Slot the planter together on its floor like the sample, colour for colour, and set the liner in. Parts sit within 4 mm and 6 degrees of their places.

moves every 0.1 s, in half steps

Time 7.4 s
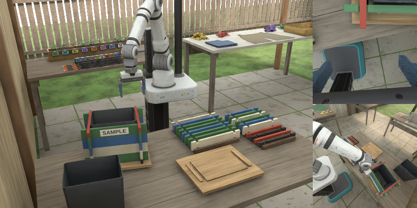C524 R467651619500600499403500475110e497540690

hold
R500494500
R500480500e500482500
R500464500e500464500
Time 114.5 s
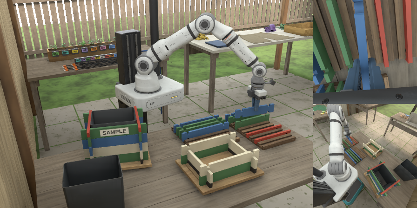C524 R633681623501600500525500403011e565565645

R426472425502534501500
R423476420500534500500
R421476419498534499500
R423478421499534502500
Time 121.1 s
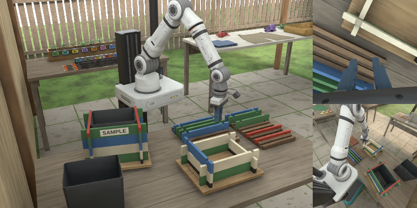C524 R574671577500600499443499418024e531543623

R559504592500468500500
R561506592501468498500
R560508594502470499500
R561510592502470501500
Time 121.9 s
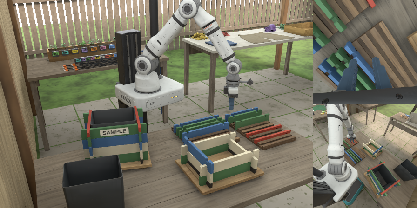C524 R601675620501600499488499401024e545545643

R561510592502470501500
R561512592502470499500
R561510592501468498500
R558510594500470500500
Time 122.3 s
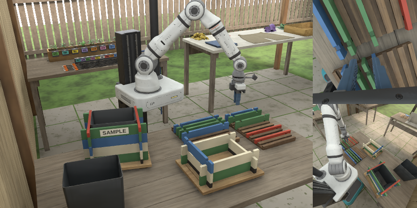C524 R614677640501600500511500401024e553549653

R560510594500470500500
R556512587502470499500
R551510577502474499500
R539506559500480500500
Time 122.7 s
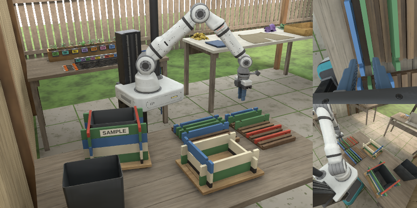C524 R625679659500600500532500405024e560554663

R526504541500486500500
R514502523
hold
hold
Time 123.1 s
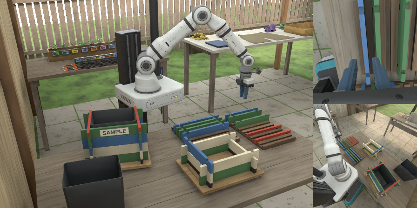C524 R629680665500600500538500407024e562557666

hold
hold
R500508500
R500518500
R500536500500498500500
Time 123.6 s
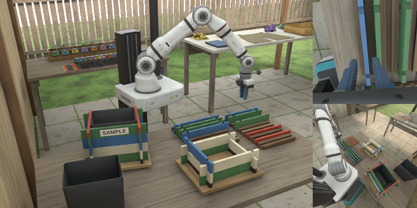C524 R629682664500600500537500407024e563558666

R500550500
R498564499
R500568500
R500568500
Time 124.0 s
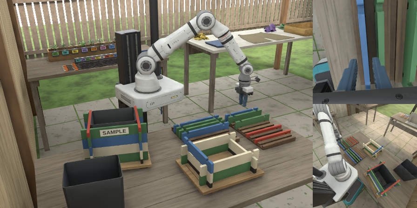C524 R629695664500600500538500408024e568565666

R500562500
R500550500
R500538500
R498524499
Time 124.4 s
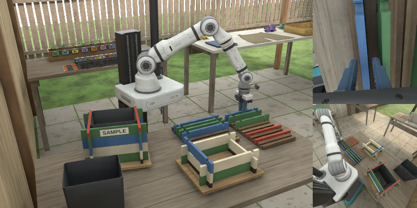C524 R629706664500600500538500408024e573573666

R500512500
R500504500
hold
R499500502500500500476
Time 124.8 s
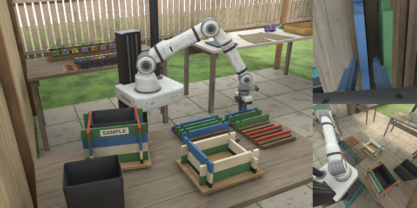C524 R629708664500600500538500408024e574574666

hold
hold
hold
hold
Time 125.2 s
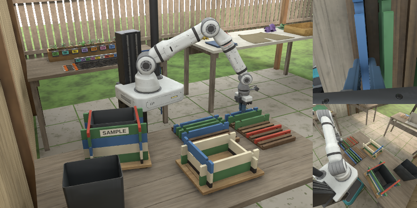C524 R629708665500600500538500408011e574574666

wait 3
R498488499
R498472499
R500446500
R501426498500502500500
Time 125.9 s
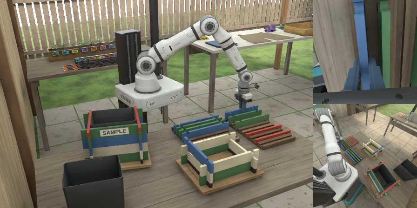C524 R629702665501600500538500408011e571570666

R497414489500504500500
R492414477500508500500
R486430456500518500500
R481448436500526500500
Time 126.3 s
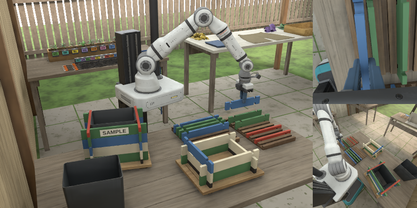C524 R627685660501600500531500405011e563558663

R476464416500532500500
R471474406499536502500
R470478404499538502500
R471478404500538500500
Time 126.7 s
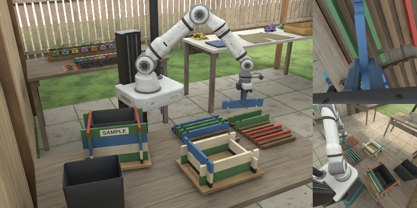C524 R622678640500600500506500400011e558553653

R472478402500538500500
R470476402498538499500
R470478402498538499500
R470478404500538500500
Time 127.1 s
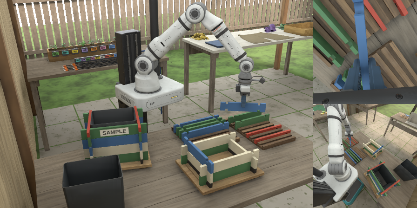C524 R617674622501600500482500402011e552551643

R471476404500538500500
R471476404499538502500
R471478404499538502500
R471478404500538500500
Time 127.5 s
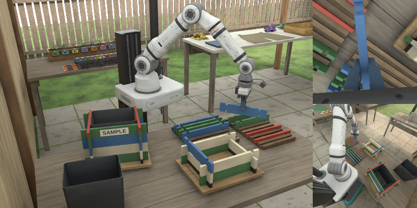C524 R610669599500600500452501413011e547550633

R470480404498538499500
R470480404498538499500
R472486402500538500500
R470490402500538500500
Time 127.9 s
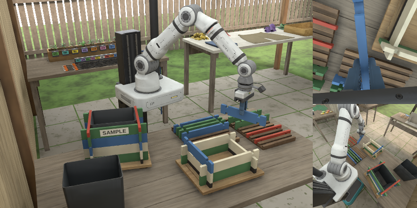C524 R604665578501600500429501430011e543552623

R470496404499538502500
R471498406498538501500
R474504416500534500500
R477508427500528500500
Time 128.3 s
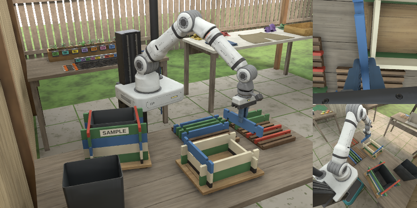C524 R598665558500600500412500452011e541557613

R483508449498520499500
R490506470498514499500
R498502487
R499502496
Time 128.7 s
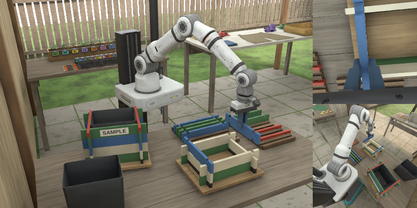C524 R595666550501600500408501462011e540561609

hold
hold
R499506502
R499516502
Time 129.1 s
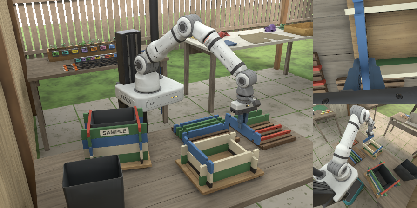C524 R595667550501600500408500462011e540561609

R499530502
R500540500
R500542500
R500540500
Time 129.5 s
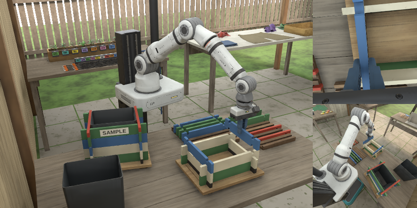C524 R595674550501600500408500462011e542565607

R499534502
R500528500
R500524500
R498522499
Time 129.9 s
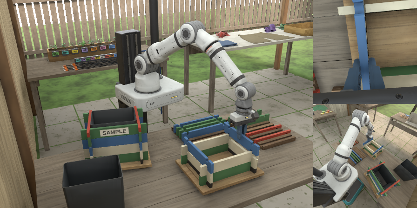C524 R595682550501600500408500462011e544568605

R498518501
R500516500
R500512500
R500506500
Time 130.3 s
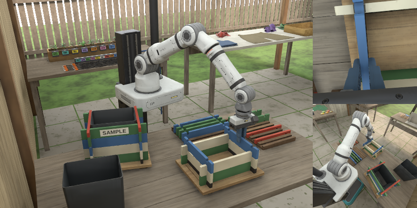C524 R595685550501600500408500462011e544570604

R499502502
hold
hold
R500500500
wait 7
R500500500500500500513
hold
hold
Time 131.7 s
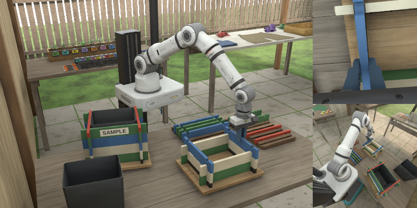C524 R595685550501600500408500462017e544570604

hold
R500496500
R499488502
R499474502
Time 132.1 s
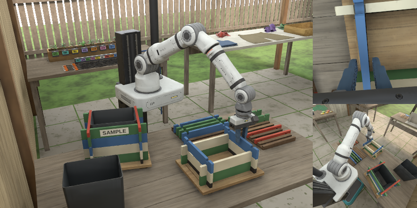C524 R595685550501600500408500462024e544570605

R499454504
R498438508500496500500
R494438521502490501500
R487450538502482501500
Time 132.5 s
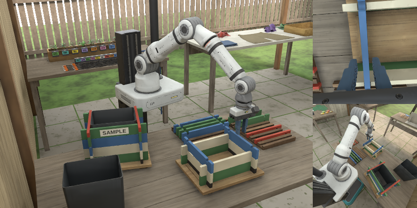C524 R595673552501600500409501458024e541562608

R482472555503474503500
R478488569503468503500
R476500574503464503500
R476502576503464503500
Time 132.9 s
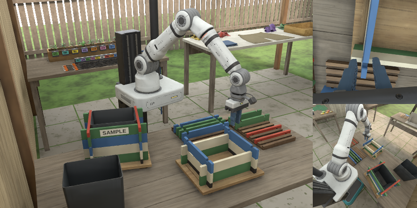C524 R590670566499600502421500439024e538554616

R476504576505464504500
R476504576505464504500
R476504576503464503500
R476504576503464505500
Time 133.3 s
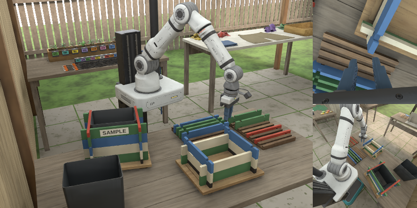C524 R585671582496600503440500420024e537547623

R476502576503464505500
R476502576503462505500
R474504576503464503500
R474504576503464505500
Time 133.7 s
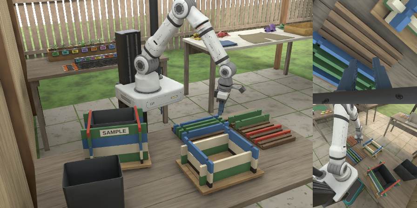C524 R580672598492600503463500407024e536542631

R476504574503464505500
R476502574501464504500
R476502576501464504500
R474504576501464504500
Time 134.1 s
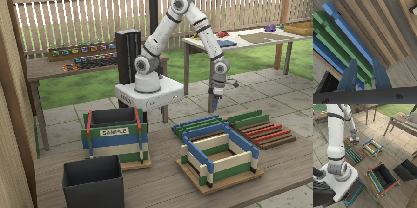C524 R574672614488599501490499401024e534538640

R476504574501464504500
R475504574501464504500
R476502574501464504500
R477502572501464504500
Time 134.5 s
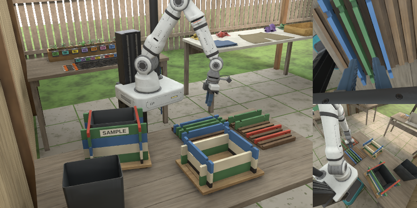C524 R569673630485599497517499401024e533535649

R479504565501468504500
R482504555499472504500
R487502538499480502500
R493500523499488502500
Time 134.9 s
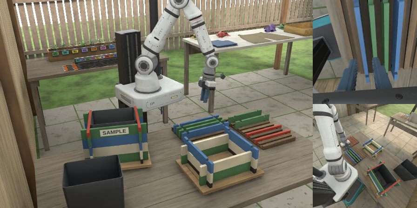C524 R565674641483598493535499407024e533534656

R497500510
hold
hold
hold
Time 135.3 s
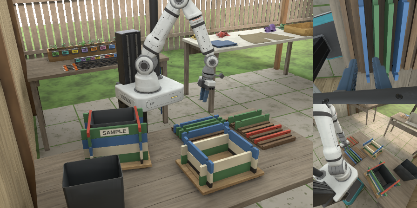C524 R565674643483598492539499408024e533534657

R496508499
R492522498
R487542494
R481560493
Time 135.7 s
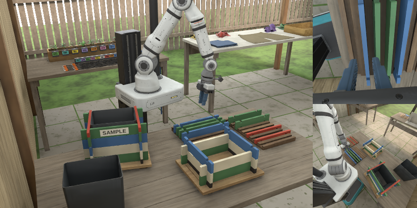C524 R563680643483598492539499408024e537536656

R478576489
R476584489
R476582491
R479576492
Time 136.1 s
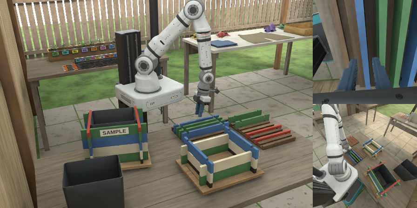C524 R558698640483598492538500408024e550547650

R485562496
R490548497
R496530499
R498518499
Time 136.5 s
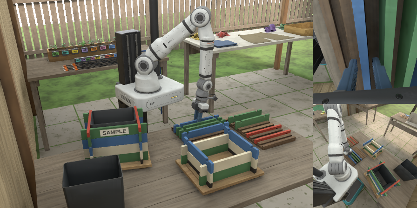C524 R556707640483598492538500408024e559556647

hold
hold
hold
R500498500500500500476
hold
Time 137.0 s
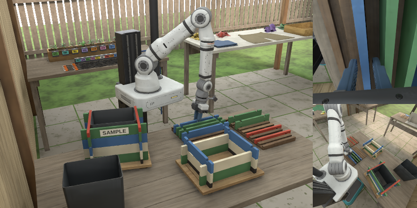C524 R556708640483598492538500408024e560557646

R500500500
hold
hold
hold
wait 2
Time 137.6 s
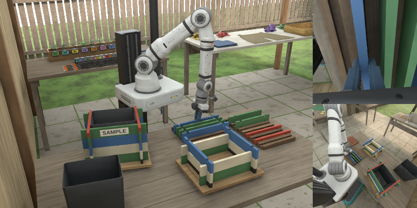C524 R556708640483598492538500408011e560557646

R500488500
R500474500
R498450499
R499430498
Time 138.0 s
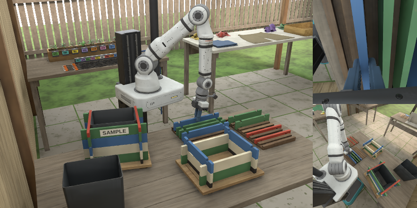C524 R556702640483598492538499408011e555552648

R503416490
R504414480
R509426461
R513440439
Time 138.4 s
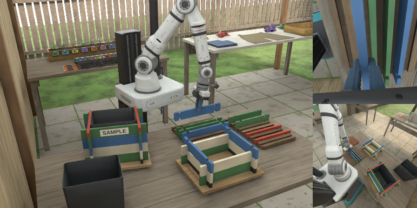C524 R557685635483598492538499408011e539539649

R518454418
R521464406500500500500
R524468401
R524470401
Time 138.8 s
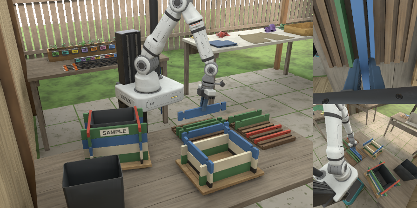C524 R561676616483598493538500408011e533537642

R523470400
R523468400
R522468402
R522470402
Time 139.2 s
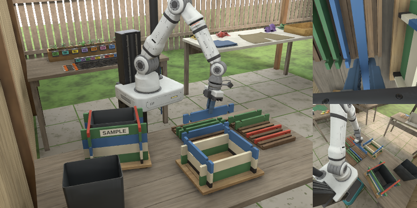C524 R566670595483598493538500408011e531538633

R523472400
R523472400
R523476400
R523480398
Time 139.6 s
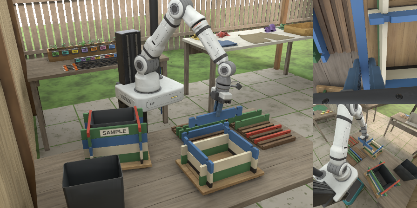C524 R571664574483598493538500408011e531543625

R523484398
R521484398
R523484398
R523484398
